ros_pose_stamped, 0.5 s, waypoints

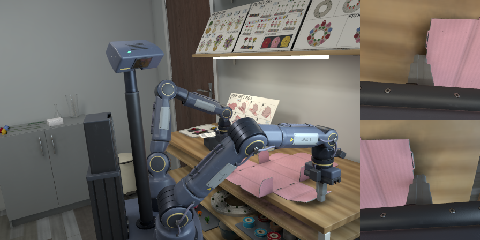R 575 -241 25, -1 -1 -100, 28 -96 0, 0. L 419 295 25, -1 1 -100, 28 -96 -1, 0. Base. Camera -62 -1096 579, 18 96 -24, 98 -20 -8
right_pose: {position: {x: 0.5753, y: -0.2405, z: 0.0248}, orientation: {x: 0.990, y: 0.140, z: -0.003, w: 0.003}}
right_gripper: {position: 0.0000}
left_pose: {position: {x: 0.4187, y: 0.2952, z: 0.0253}, orientation: {x: -0.990, y: -0.142, z: 0.002, w: 0.003}}
left_gripper: {position: 0.0000}
base: {forward: 0.0000, left: 0.0000, turn_left: 0.000}

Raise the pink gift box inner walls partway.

right_pose: {position: {x: 0.5617, y: -0.2071, z: 0.0848}, orientation: {x: 0.991, y: 0.137, z: -0.003, w: -0.002}}
right_gripper: {position: 0.0005}
left_pose: {position: {x: 0.4322, y: 0.2618, z: 0.0853}, orientation: {x: -0.991, y: -0.136, z: 0.001, w: 0.004}}
base: {forward: -0.0001, left: 0.0002, turn_left: 0.001}
